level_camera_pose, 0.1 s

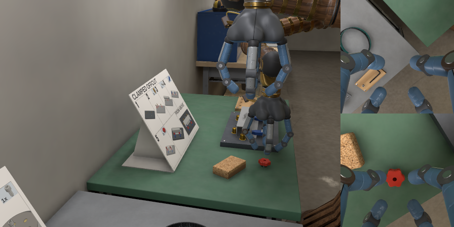R 323 500 1096, 0 100 1, 98 0 -18, 54, tips 0 -37 178, 37 0 179, 1 37 179, -37 0 179. L 190 214 800, 0 100 0, 28 0 96, 60, tips 0 40 179, 40 0 179, 0 -40 179, -39 0 179. Base. Camera 1397, 0 33 94, 100 1 0
R581625524500600501598500482054t500500500i500500500m500500500r500500500 L548554450500600500528500596060t500500500i500500500m500500500r500500500 B500500500

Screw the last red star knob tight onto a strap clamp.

R580625523499600500598501482054 L548553450500600500528500596060r499500500
